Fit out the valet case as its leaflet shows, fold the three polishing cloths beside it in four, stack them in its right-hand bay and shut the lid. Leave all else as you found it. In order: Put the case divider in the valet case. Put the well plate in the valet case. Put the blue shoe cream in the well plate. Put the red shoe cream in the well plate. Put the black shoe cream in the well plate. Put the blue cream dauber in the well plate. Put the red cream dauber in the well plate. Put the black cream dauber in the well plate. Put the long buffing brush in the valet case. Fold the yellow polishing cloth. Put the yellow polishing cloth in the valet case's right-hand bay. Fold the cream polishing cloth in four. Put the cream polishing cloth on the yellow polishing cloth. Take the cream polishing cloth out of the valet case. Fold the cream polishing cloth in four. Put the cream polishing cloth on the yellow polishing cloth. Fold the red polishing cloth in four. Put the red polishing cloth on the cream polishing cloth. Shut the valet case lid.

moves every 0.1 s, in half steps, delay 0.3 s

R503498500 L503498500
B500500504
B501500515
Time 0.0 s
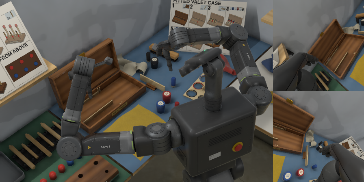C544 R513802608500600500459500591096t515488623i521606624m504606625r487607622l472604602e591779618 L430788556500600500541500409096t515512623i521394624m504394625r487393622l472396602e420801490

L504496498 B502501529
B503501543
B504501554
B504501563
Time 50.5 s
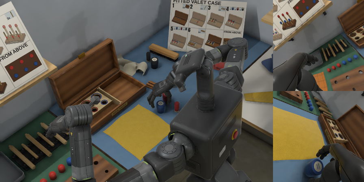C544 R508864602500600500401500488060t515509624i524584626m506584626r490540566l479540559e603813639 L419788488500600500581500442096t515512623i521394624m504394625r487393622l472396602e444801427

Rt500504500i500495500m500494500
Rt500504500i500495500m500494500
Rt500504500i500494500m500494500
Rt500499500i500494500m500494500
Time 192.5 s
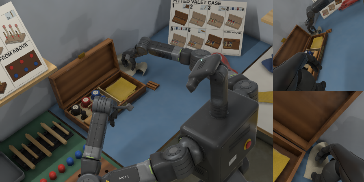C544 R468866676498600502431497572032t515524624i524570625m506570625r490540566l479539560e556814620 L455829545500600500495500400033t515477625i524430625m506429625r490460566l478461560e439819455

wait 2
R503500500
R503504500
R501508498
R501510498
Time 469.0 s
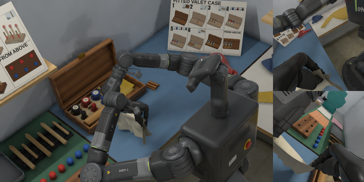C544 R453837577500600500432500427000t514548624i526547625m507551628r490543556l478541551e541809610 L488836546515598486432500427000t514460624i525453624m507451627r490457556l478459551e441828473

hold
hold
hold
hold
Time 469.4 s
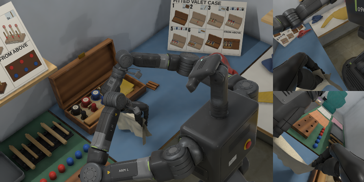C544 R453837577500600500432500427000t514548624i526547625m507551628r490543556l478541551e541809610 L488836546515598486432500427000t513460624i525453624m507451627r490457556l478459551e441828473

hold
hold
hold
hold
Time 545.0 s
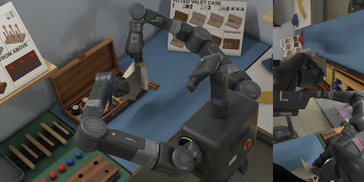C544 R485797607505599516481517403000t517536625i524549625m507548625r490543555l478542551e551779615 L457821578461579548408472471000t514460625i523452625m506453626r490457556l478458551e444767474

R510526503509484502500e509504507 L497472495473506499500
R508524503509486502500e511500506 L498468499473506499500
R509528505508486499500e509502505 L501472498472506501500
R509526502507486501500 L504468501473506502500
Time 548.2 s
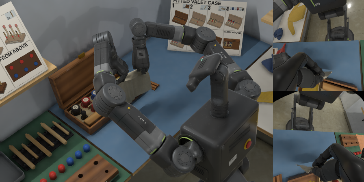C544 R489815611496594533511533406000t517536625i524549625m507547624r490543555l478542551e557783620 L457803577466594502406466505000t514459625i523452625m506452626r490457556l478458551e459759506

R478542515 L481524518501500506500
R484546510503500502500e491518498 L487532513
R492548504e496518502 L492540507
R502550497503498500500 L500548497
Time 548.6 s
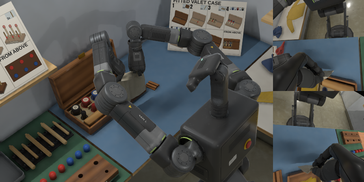C544 R484821614496594535512535407000t517536625i524549625m507547624r490543555l478542551e553785618 L453807581464593502407464505000t514459625i523452625m506452626r490457556l478458551e461762511

R509552492500494500500 L507550491
R514550486500492500500 L515550484e472526483
R518546484500494500500 L518546481e472526481
R520542480500494500500 L523540477
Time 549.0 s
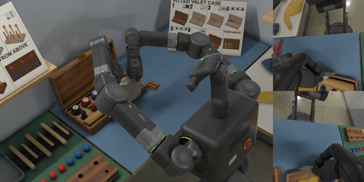C544 R482832616495593537512537408000t517536625i524549625m507547624r490543555l478542551e552790618 L451815583463593502407462505000t514459625i523452625m506452626r490457556l478458551e460765512

R524538479497494500500 L529538472500502500500
R527532475496494499500 L533534468500504500500
R529532472494494498500e523516510 L536534464500504500500
R529532472494494498500 L538532464500504500500
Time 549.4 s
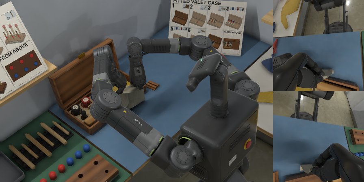C544 R485842613493593536517537409000t517536625i524549625m507547624r490543555l478542551e556796621 L454826580462593502407462505000t514459625i523452625m506452626r490457556l478458551e454769507

R529530472493494499500 L540530462500504500500e489498476
R531528473493492499500 L540530462501504498500e489500479
R528526474494492498500 L537530463501504498500e489502479
R526526477494492498500 L536532464498504499500e491504483
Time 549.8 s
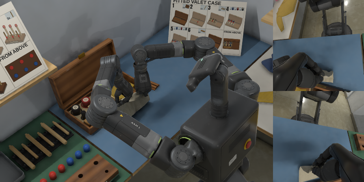C544 R490849608493594533521534408000t517536625i524549625m507547624r490543555l478542551e560799623 L461833573462592503408462507000t514459625i523452625m506452626r490457556l478458551e451770502

R524526479492492497500 L534530466498504499500e493504487
R524524479490492497500 L534530466
R524522479490492497500 L536530467500504500500
R524522479490492497500 L537530466
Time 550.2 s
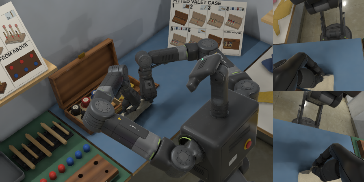C544 R496856602492596528527529408000t517536625i524549625m507547624r490543555l478542551e564803625 L469840566462592504408462510000t514459625i523452625m506452626r490457556l478458551e449769497

R522520479490492497500 L536530464501504498500
R520518480490490497500 L534530466501504498500e496502492
R520516480491490495500 L534530466500504500500
R522514482491490495500 L534530466500504500500
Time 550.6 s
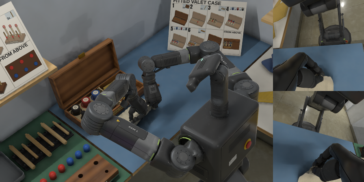C544 R501861598492598521533522408000t517536625i524549625m507547624r490543555l478542551e567808626 L476847559462592505408462513000t514459625i523452625m506452626r490457556l478458551e447770495

R522514482491490495500 L536534467500506497500
R519512482491490495500 L533536468500506497500
R519510482491490495500 L532536469498506496500e496512505
R517508485492492497500 L527532473498506496500e498510506
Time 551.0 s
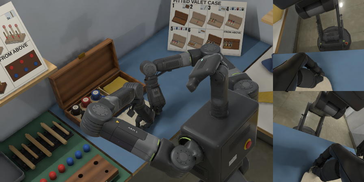C544 R505865594494599513539515409000t517536625i524549625m507547624r490543555l478542551e569811626 L483853552463593506409462515000t514459625i523452625m506452626r490457556l478458551e447771493

R514506488494492498500 L522528479500504497500
R510504490495494496500 L515522484500504497500
R507502491497496498500 L511514489
L505506494
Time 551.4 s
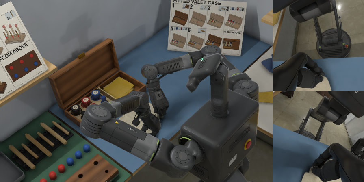C544 R509868590496600507546508412000t517536625i524549625m507547624r490543555l478542551e570813626 L490861546465593507409464519000t514459625i523452625m506452626r490457556l478458551e446774494

hold
hold
hold
hold
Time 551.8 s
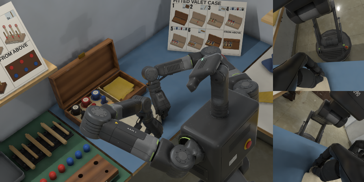C544 R511869589497600504549505413000t517536625i524549625m507547624r490543555l478542551e570814626 L492865544466594507409465521000t514459625i523452625m506452626r490457556l478458551e445776495

R501500498498498499500 L501502498
R501504498498496499500 L502508497
R501510498497494498500 L504512495
R501512498497492498500 L505516494
R501512498497490498500 L505518494
R501512498497490498500 L505518494
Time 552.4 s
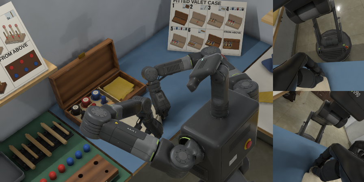C544 R511869589498600503550504413000t517536625i524549625m507547624r490543555l478542551e569815626 L492866544466594507409466521000t514459625i523452625m506452626r490457556l478458551e445776495

R501510498497492498500 L504512495
R501508498498494499500 L502508497
L502504497
hold
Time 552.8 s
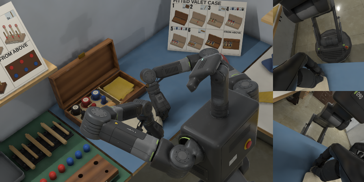C544 R511872589500600501555501417000t517536625i524549625m507547624r490543555l478542551e567817625 L493870543466594507409466521000t514459625i523452625m506452626r490457556l478458551e445778496

hold
hold
R502502497
R505502494t500524490i497491496m499496496r500499501l500500501
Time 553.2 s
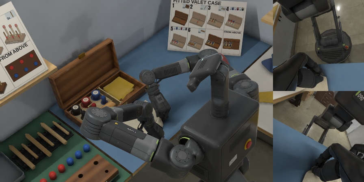C544 R511873589500600500558500418000t517536625i524549625m507547624r490543555l478542551e567817624 L493871543466594507409466521000t514459625i523452625m506452626r490457556l478458551e445779497

R506502492t498500498i501511501m500516501r500498504l500499503e503496502
R506500492t498477500i502532502m501534502r500499506l500499505
R506500492t498470500i500535500m500530502r500498506l501498505
R506500492i500525499m499523500r500499503
R507500491i498514497m498518498r500500502l500500502
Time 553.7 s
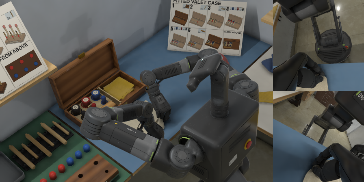C544 R512873588500600500558500418003t516537624i524554626m507555624r490542558l478541553e567817624 L493871543466594507409466521000t514459625i523452625m506452626r490457556l478458551e445779497

R506500492i499503499m499515499r500500502l500500502
R505498491t500499500m499511499
R505498491m500505500r500500502
R505498491t500501500i500499500m500499501r500500502l501500501
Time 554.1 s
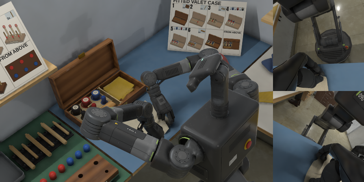C544 R513873586500600500558500418064t515508624i524587625m506587624r490541563l478540557e568817625 L493871543466594507409466521000t514459625i523452625m506452626r490457556l478458551e445779497

R506498492t500505500i500498500m501498501
R506498492t501511500i500496500m501495501r500500499l501500499
R506498492t501515499i500493500m501493500r500500497l500500497
R506500492i500494500m500493500
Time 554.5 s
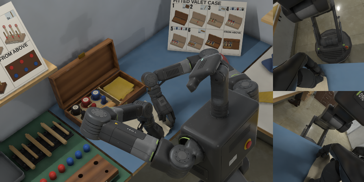C544 R514873585500600500558500418066t515508624i523586625m505593624r490541565l479540559e568817625 L493871543466594507409466521000t514459625i523452625m506452626r490457556l478458551e445779497

R506500492t500505499i500495500m500494500r500500497l500500498
R506498492t500501500i500496500m500496500r500500497l501501498
R505498494l500501498
R504500495t500499501r500501498
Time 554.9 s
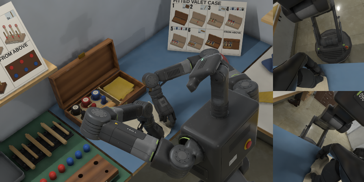C544 R515873583500600500558500418045t516522623i523579625m506585624r490541563l479540556e569817625 L493871543466594507409466521000t514459625i523452625m506452626r490457556l478458551e445779497

Rm500499501r500501500
Rr500500501l500499501
R501498498r500499502l501499502
Ri500499500r500499502l501499502
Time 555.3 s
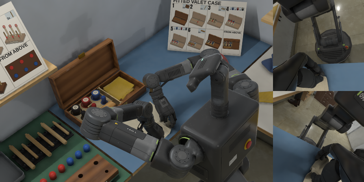C544 R515873582500600500558500418042t516522624i523576625m506582624r490541560l478541554e569818625 L493871543466594507409466521000t514459625i523452625m506452626r490457556l478458551e445779497

Rr500500502l500500502
Rr500500502l500500502
R501498498500500500500t499499500i500501500 L501498498501500498500t504473488i497511495m499511493r500500501
R501496498t499495500i500503500r500500502l500500501 L501498498500500497500t502491495i501494501m500497497r500502503l500501501e498496496
R501494498t499491500i500506500m500501500r500500502l500500502 L500498500499500494500t501512499i501483501m501482500r500503506l501501504
R501490498500502500500t500491500i500506500 L500498500498500493500t501520500i500480501m501479500r500502508l501502505
R501488498 L500500497499500492500t500523501i499481499m500480500l500501504
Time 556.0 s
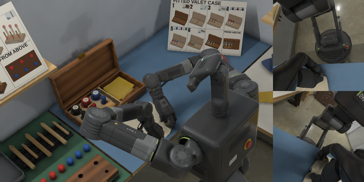C544 R515873582500600500557499418042t516521624i523575625m506581625r490540564l479540558e569817625 L493871543467594508408466521000t514459625i524452625m506452626r490457556l478458551e445779496

R501486498 L500498497499500492500t500512500i499489499m500490500r500500504
R502484497500502500500 L498498499497500490500t500503500l500500502
R502484497 L500498500497500490500i500499500
R502486497500502500500 L500498500497500490500
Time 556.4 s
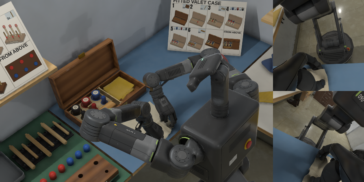C544 R516872582501600499557499418054t515512624i523581625m506582625r490540566l479539559e569817625 L493871543471596507407471521029t515476624i524432626m506431625r490460564l479460556e444781495

R502488497 L500498497497500490500m500501500l500500501
R501488498500502500500 L500498497499500492500
R501490498 L501498498499500494500
L500498500500500497500l501501501
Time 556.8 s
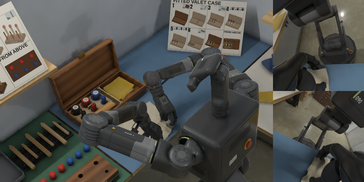C544 R516869582501600499556499417055t515512624i523582625m506582625r490540566l479540560e570816625 L493871543478597505405477522037t515479624i524427625m506427625r490460566l478460558e443784493

hold
hold
R501498498
hold
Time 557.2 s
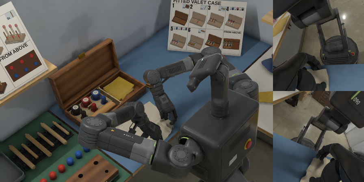C544 R516867582501600499555499417055t515511624i523582625m506582625r490540566l479540560e570815626 L493871543483598504404482522036t515479624i524428625m506428625r490460566l478460559e442786491

Lt500503500i500497500m500497500
R497492500500506500500 L504492498498496499500t500509500i500491500m500491500
R493486505500512500500 L507484498500492497500t500510500i500491500m500490500
R488480509500518500500 L507476498500488497500t500507500
R483474512502522501500 L507470501501484496500
R476470514500530503500e506482505 L512470504501478496500e500482487
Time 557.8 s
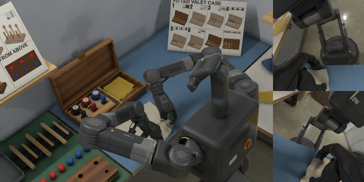C544 R515867582501600499553499415055t515511624i523582625m506582625r490540566l479540560e570815626 L494870543483599503404483520047t515484624i524422625m506422625r490460566l479461559e442786491

R472470516499536502500e508482506 L515474510499474494500e502482491
R469480517500536500500e505490504 L516484515501472496500
R466490514500536500500e502496501 L517490521502472494500
R463496514500538500500 L517494521502472494500
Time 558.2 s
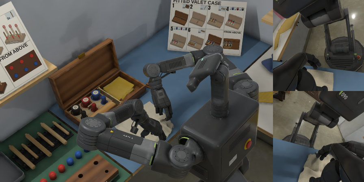C544 R511861585500600499536500407055t515511624i523582625m506582625r490540566l479540560e572813627 L496865543486599502401486507056t515489624i524418625m506417625r490460566l479461559e441783488

R463498514500538500500 L517494521502472494500
R466500514499536502500 L516494518504472495500
R466498514499536502500 L518494519504472495500
R466498514500538500500 L518494519501474496500
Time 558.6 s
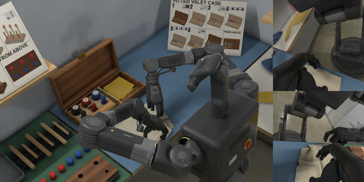C544 R504860588500600499510499400055t515511624i523582625m506582625r490540566l479540560e572811627 L499863548490599500401490487056t515489624i524418625m506417625r490460566l479461559e442781488

R463498514502538501500 L517494521501472496500e507484513
R463498514500538503500 L517494521504472495500e511474511
R465496513499538502500 L518494519504472495500e511474511
R466498514500538500500 L516494518502472494500e511476511
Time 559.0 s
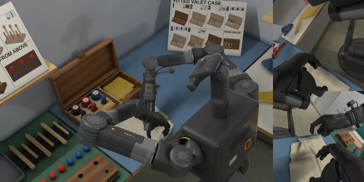C544 R496860592500600498483498402055t515511624i523582625m506582625r490540566l479540560e573812627 L502862552493600499406493468056t515489624i524418625m506417625r490460566l479461559e442780489

R463498514502536501500 L515494520502472494500
R463498514500536503500e497490500 L517494521502472497500
R465498513499536502500 L518494519502474497500
R470498512500532500500 L516494515502478497500
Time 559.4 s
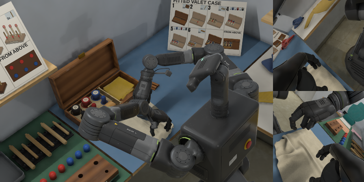C544 R488860595500600498457498410055t515511624i523582625m506582625r490540566l479540560e572812627 L506861557497600500414497449056t515489624i524418625m506417625r490460566l479461559e445775492

R475498509500528500500 L513496513502480497500
R481496505502520501500 L508496509502484497500
R488496503502514501500 L505496507501488498500
R494498501
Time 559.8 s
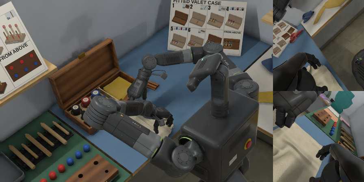C544 R481860598499600498436498423055t515511624i523582625m506582625r490540566l479540560e571810627 L509861561500600500425500434056t515489624i524418625m506417625r490460566l479461559e450766497

hold
hold
L501498498
hold
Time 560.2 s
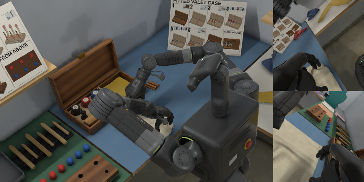C544 R479860599499600499430498429055t515511624i523582625m506582625r490540566l479540560e571809627 L510860562501600501429501429056t515489624i524418625m506417625r490460566l479461559e456760501

R500500497 L501500498
R497502498500502500500 L500504497
R495508496 L500510497
R492512494 L500514497
R491516493 L498518496
R491518493 L497520498
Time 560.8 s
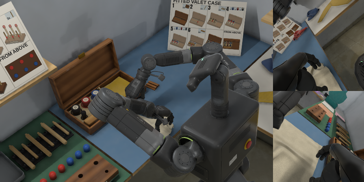C544 R478860599498600499430498429055t515511624i523582625m506582625r490540566l479540560e571810627 L510861562501600501429501429056t515489624i524418625m506417625r490460566l479461559e456760501

R489522491 L495522496
R488522493 L497522498
R489522494 L498522496
R492522494 L500524497
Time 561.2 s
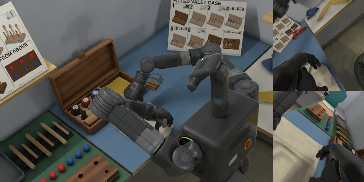C544 R476864598499600499429498429055t515511624i523582625m506582625r490540566l479540560e569812626 L510865562501600501429501429056t515489624i524418625m506417625r490460566l479461559e456761503

R497522495 L500522497
R500520497 L500520497
R501516498e498504499 L501516498
R501512498e498502499 L501512498
